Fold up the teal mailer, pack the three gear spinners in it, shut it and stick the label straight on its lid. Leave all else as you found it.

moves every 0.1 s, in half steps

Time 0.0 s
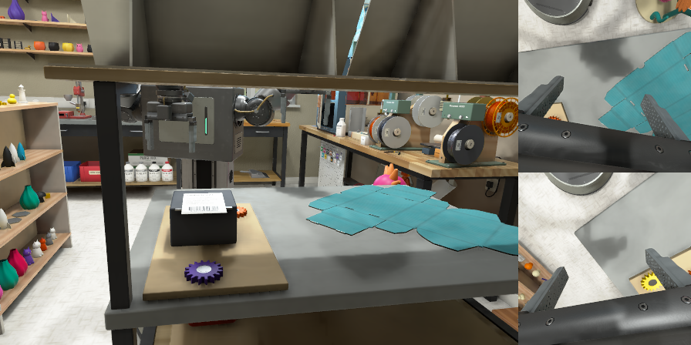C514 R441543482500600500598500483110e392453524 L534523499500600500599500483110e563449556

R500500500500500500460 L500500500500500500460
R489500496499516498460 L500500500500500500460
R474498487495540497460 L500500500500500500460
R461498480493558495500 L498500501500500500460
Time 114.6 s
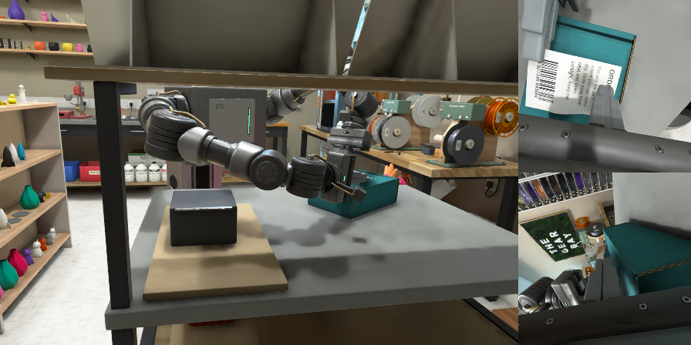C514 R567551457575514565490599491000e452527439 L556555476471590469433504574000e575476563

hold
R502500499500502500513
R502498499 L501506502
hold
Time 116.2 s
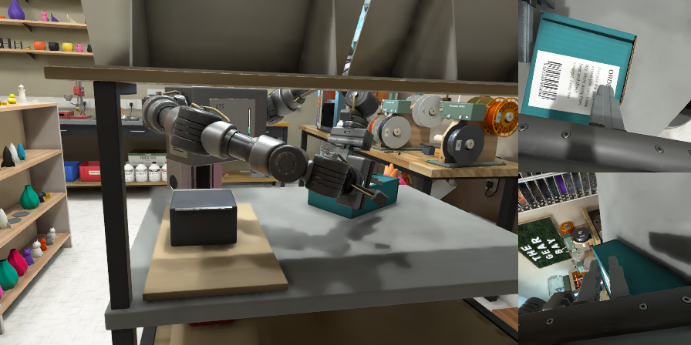C514 R575556451571527565480596482013e465524444 L557555476471591469433504574000e574475562

L530490448
L525506454
L514520476
hold
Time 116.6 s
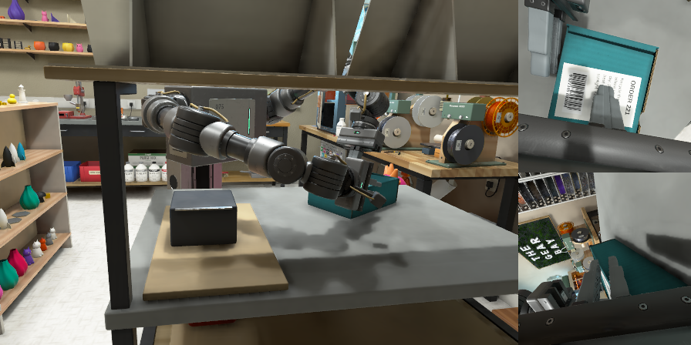C514 R574557451571527565480596482013e465524444 L561555468471591470433503574000e570479556

hold
hold
L500504500
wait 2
L506504495
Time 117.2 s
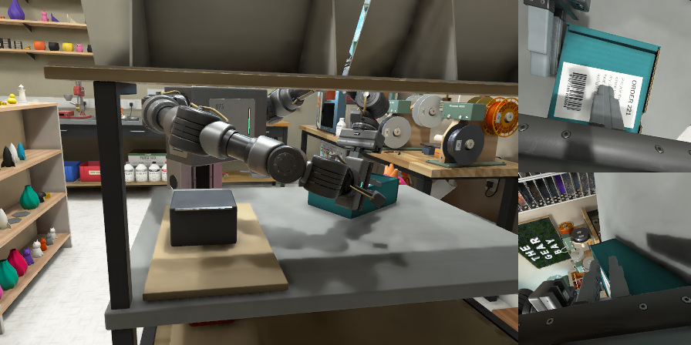C514 R574557451571528565480596482013e465524444 L561555468471591469433504574000e571479556

L513502487
L520502471
L525502457
L526502449
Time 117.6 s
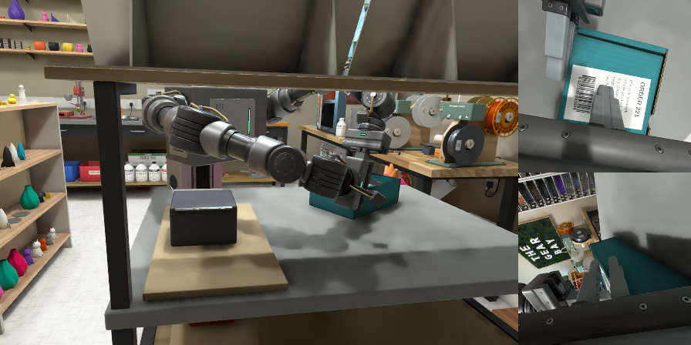C514 R574557451571528564480596481013e465524444 L565555463471591469433503574000e567483551

L524502450
L515502465
R499500498 L508500484
R500496487 L506484498
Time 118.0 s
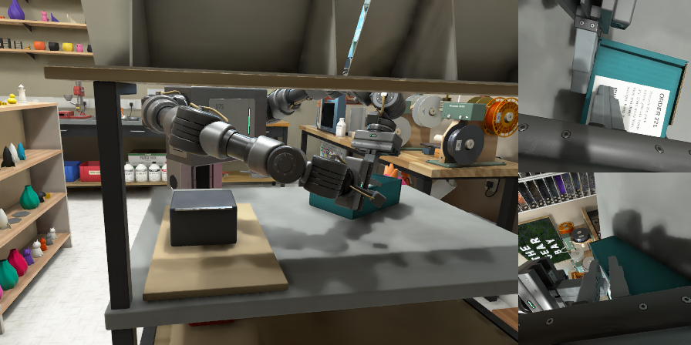C514 R574557451571528565480596481013e465524444 L568555457471591470433503574000e561489544

R499486473 L510462510500500500540
R486458463 L526444536500500500540
R468430464500500500540 L540440563500500500540
R447420476500500500540 L547440578500498500540
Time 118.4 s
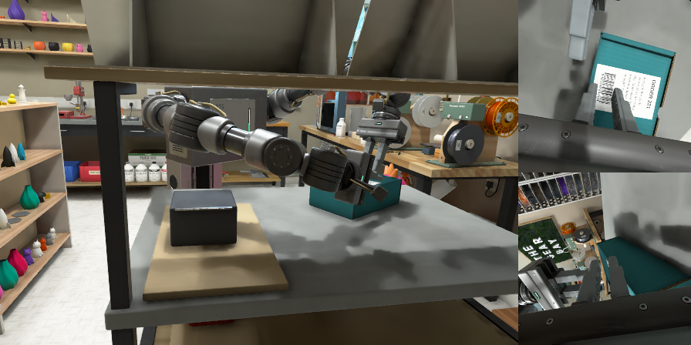C514 R571549444571527564480596482013e463520443 L573546462471591470433503574029e565481550

R431428494500500500540 L546440581500500500531
R416442503500500500540 L548442579
R408452512500500500530e393450468 L545446572
R407458518e394452477 L530464548
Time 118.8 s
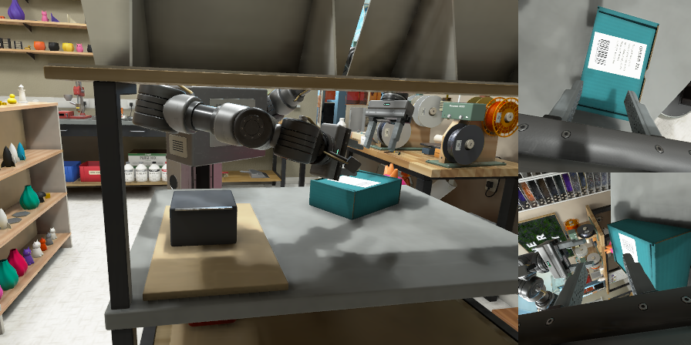C514 R556537444572528564479596482058e445510436 L582535478471591469433504574060e572470564

R414460520
R443476512
R477492503
hold
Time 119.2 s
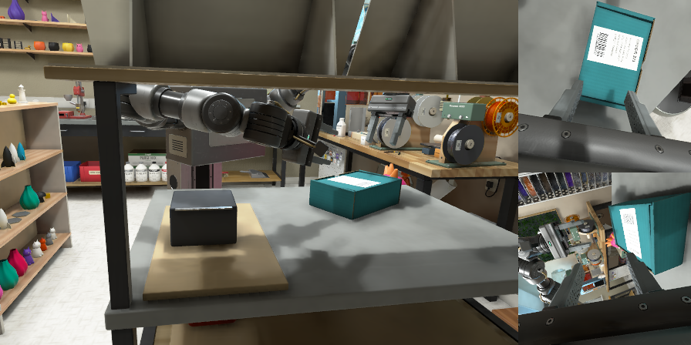C514 R543532447572527564480596482059e431504434 L584532480471591470433503574060e573469566

hold
hold
hold
hold
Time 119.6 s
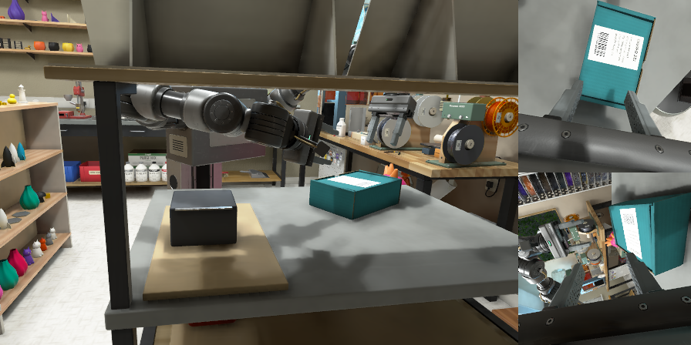C514 R544531447571527564480596482059e431505434 L584533480471591470433503574060e573469566

hold
hold
hold
hold
